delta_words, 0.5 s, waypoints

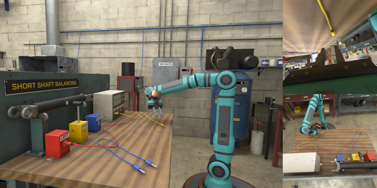R 127 275 1162, 22 61 -76, 96 1 28, 29. Base. Camera 351, 0 11 99, 100 -2 0

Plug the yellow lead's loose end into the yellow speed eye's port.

R right 23 down 14 near 10 ccw 7 tipright 1 B500500500
